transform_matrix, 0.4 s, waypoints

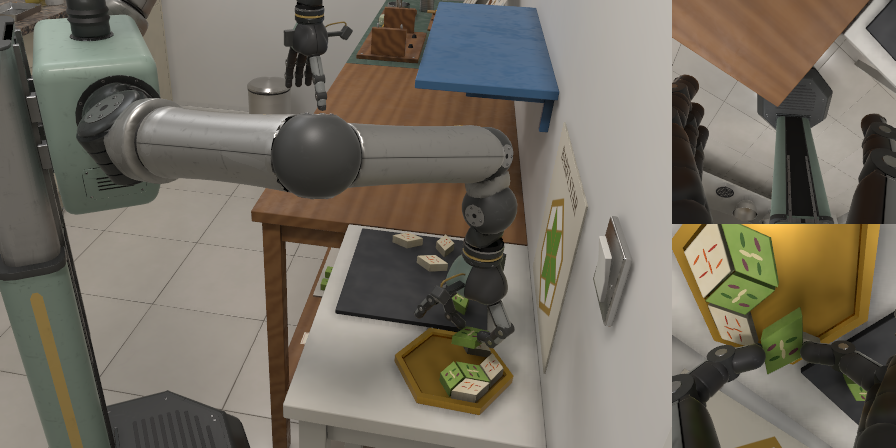R 537 -488 59, 1 -1 -100, -35 94 -1, 26, tips 0 -23 129, 23 89 139, 0 20 130, -23 94 137. L 473 107 272, 0 0 -100, 0 -100 0, 126, tips 0 76 145, 23 -74 147, 0 -74 147, -23 -74 147. Base. Camera 34 -1141 741, 32 79 -52, 93 -37 2
right matrix: -0.937 -0.349 0.007 0.537 -0.350 0.937 -0.011 -0.488 -0.003 -0.013 -1.000 0.059; gripper: 0.026; thumb: 0.000 -0.023 0.129; index: 0.023 0.089 0.139; middle: 0.000 0.020 0.130; ring: -0.023 0.094 0.137
left matrix: 1.000 0.001 -0.002 0.473 0.001 -1.000 0.002 0.107 -0.002 -0.002 -1.000 0.272; gripper: 0.126; thumb: 0.000 0.076 0.145; index: 0.023 -0.074 0.147; middle: 0.000 -0.074 0.147; ring: -0.023 -0.074 0.147
base: 0.000 0.000 0.000

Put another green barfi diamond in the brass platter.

right matrix: -0.906 -0.423 0.006 0.536 -0.423 0.906 -0.017 -0.504 0.002 -0.018 -1.000 0.051; gripper: 0.011; thumb: 0.000 -0.021 0.128; middle: 0.000 0.017 0.129
left matrix: 1.000 0.000 -0.002 0.473 0.000 -1.000 0.001 0.108 -0.002 -0.001 -1.000 0.272
